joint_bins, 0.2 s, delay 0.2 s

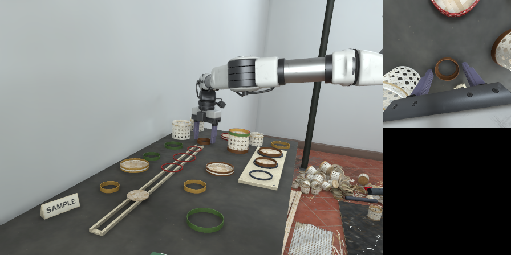R joints -7 83 98 68 94 81 43, 797 -287 20, 0 0 -100, -96 26 0, 71. Torso joints 615. Base. Camera 438 802 357, 35 -90 -25, -93 -37 5

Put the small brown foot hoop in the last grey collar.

128 128 128 128 128 128 128 111 128 128 128 128
